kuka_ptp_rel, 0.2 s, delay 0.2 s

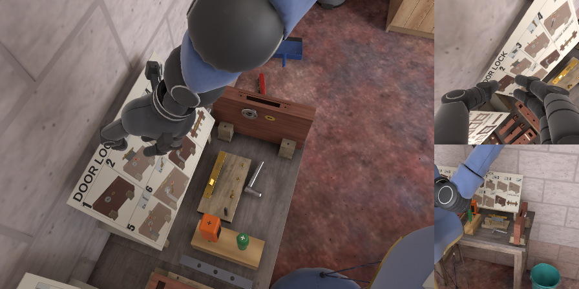R joints 141 19 -122 129 -45 -2 -34, 664 53 1248, 48 23 -85, -50 -72 -48, 28, tips 0 -26 177, 15 24 178, -15 24 178. Torso joints 761. Base. Camera 355 164 1769, 32 -34 -89, -79 -62 -5

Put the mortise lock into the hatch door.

PTP_REL {A1 -2.31, A2 0.91, A3 -2.02, A4 1.36, A5 0.21, A6 -1.31, A7 3.37}
GRIP(27.6)
SET_torso({t1 -0.8})
